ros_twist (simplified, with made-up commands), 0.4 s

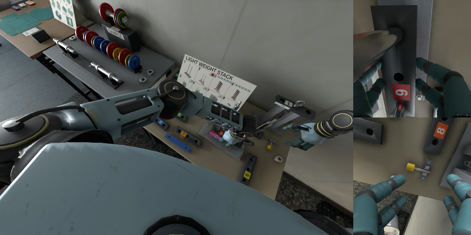R 444 -439 162, 1 0 -100, 100 2 1, 58, tips 19 -17 131, 19 57 131, -19 58 131, -19 -17 132. L 374 -168 85, 7 -1 -100, -96 27 -7, 43, tips 19 10 131, 19 -49 131, -19 -49 132, -19 10 131. Base. Camera 112 18 714, 42 16 -90, 34 -94 0

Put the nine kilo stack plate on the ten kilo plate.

right_twist: {linear: {x: 0.000, y: 0.000, z: 0.000}, angular: {x: 0.00, y: 0.00, z: 0.00}}
right_gripper: {position: 0.058}
right_thumb: {thumb_x: 0.000, thumb_y: 0.000, thumb_z: 0.000}
right_index: {index_x: 0.000, index_y: 0.000, index_z: 0.000}
right_middle: {middle_x: 0.000, middle_y: 0.000, middle_z: 0.000}
right_ring: {ring_x: 0.000, ring_y: 0.000, ring_z: 0.000}
left_twist: {linear: {x: -0.001, y: -0.001, z: -0.001}, angular: {x: 0.00, y: 0.00, z: 0.00}}
left_gripper: {position: 0.058}
left_thumb: {thumb_x: 0.000, thumb_y: 0.101, thumb_z: 0.036}
left_index: {index_x: 0.000, index_y: -0.148, index_z: 0.030}
left_middle: {middle_x: 0.000, middle_y: -0.149, middle_z: 0.030}
left_ring: {ring_x: 0.000, ring_y: 0.121, ring_z: 0.076}
cmd_vel: {linear: {x: 0.000, y: 0.000}, angular: {z: 0.000}}
